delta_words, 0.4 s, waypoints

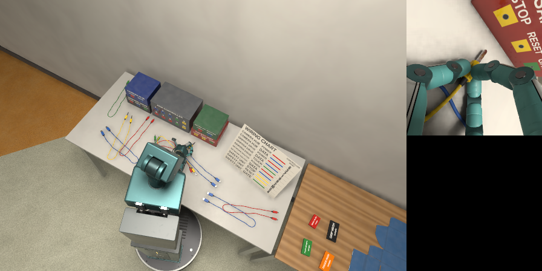R 38 1631 776, 54 56 63, 84 -42 -35, 6, tips 0 -14 151, 4 2 147, -13 7 151. Base. Camera 2449, 7 88 47, 100 -8 0

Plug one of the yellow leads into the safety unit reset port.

R left 3 up 23 near 4 tipaway 0 close 6t500502499i505503503m504498499
